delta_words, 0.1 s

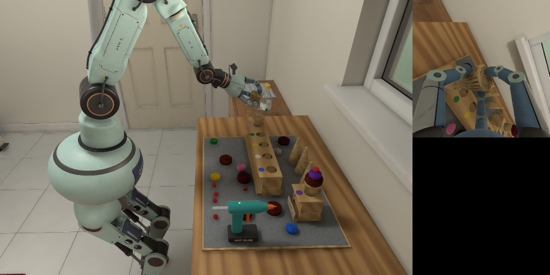R 189 489 1030, 82 52 25, 47 -35 -81, 38, tips 0 -30 146, 17 9 146, -28 16 147. Base. Camera 1487, -2 56 83, 100 3 0

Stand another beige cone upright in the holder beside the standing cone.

R right 17 up 2 near 43 cw 9 tipright 12 close 15t500505498i493497497m507494497 B500500500
